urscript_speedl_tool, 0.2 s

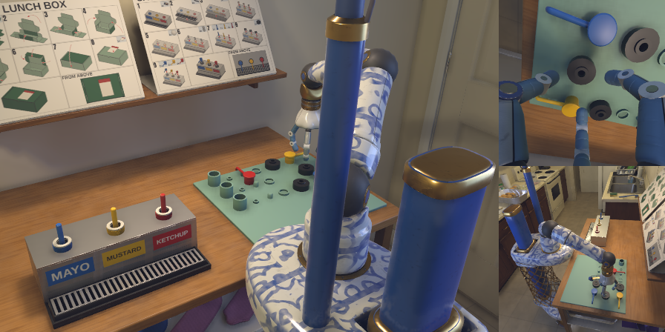R 195 703 1412, -1 100 -1, -94 -1 -35, 66, tips 0 -41 146, 36 21 146, -35 21 147. Base. Camera 790, 1 47 88, 100 -2 0

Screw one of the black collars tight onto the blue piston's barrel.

speedl(in_tool([-0.008, -0.012, 0.023, 0.00, 0.00, 0.00]), a=5)
rq_move(136)
set_thumb([0.000, 0.000, 0.000])
set_index([0.000, 0.000, 0.000])
set_middle([0.000, 0.000, 0.000])
set_base([0.000, 0.000, 0.00])
